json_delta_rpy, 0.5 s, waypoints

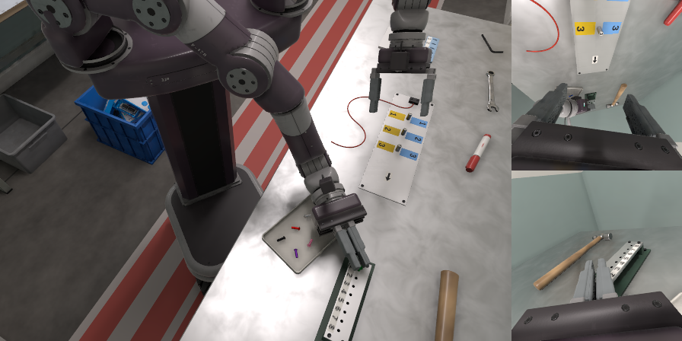R 544 111 62, 98 -14 -11, -15 -98 -12, 8. L 318 348 153, 56 -29 -78, 77 54 35, 94. Camera 674 -161 691, -52 25 -82, 44 90 -1

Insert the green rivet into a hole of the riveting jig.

{"right": {"position": {"x": 0.0, "y": 0.0, "z": -6.0}, "rotation": {"roll": 0.1, "pitch": -0.1, "yaw": 0.1}}, "left": {"position": {"x": 0.1, "y": -0.6, "z": 0.9}}}
